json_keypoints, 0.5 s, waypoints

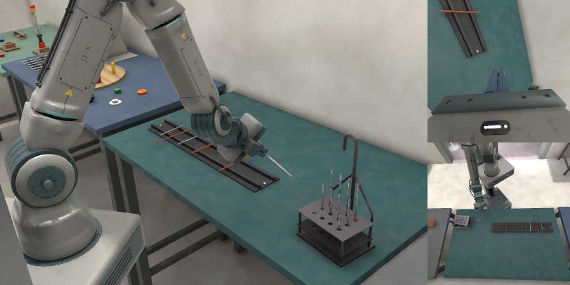R 445 -332 956, 68 -33 -66, 41 -58 71, 3. Base. Camera -561 -548 1522, 84 28 -46, 28 -96 -7
{"arm": {"points": [363.4, -292.7, 1035.3, 440.1, -325.5, 948.4, 449.4, -338.7, 964.4]}, "base": [0.0, 0.0, 0.000]}

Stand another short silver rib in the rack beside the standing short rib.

{"arm": {"points": [286.4, -331.3, 1037.1, 366.8, -387.4, 967.1, 362.7, -403.7, 978.5]}}
